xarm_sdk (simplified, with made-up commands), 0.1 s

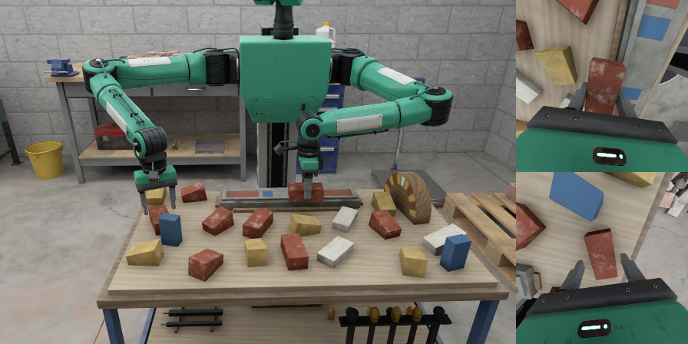R 529 -406 82, 0 0 -100, 37 -93 0, 70. L 479 38 102, 1 0 -100, -100 4 -1, 52. Base. Camera 1513 -155 661, -90 4 -43, 4 100 0
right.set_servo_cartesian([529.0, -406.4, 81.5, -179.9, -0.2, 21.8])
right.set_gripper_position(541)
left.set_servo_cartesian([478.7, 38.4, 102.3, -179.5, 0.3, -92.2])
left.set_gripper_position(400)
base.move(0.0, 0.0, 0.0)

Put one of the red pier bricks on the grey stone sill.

right.set_servo_cartesian([528.9, -406.3, 81.5, -180.0, -0.3, 21.8])
left.set_servo_cartesian([443.9, 85.7, 115.8, -179.6, 0.4, -91.6])
left.set_gripper_position(322)
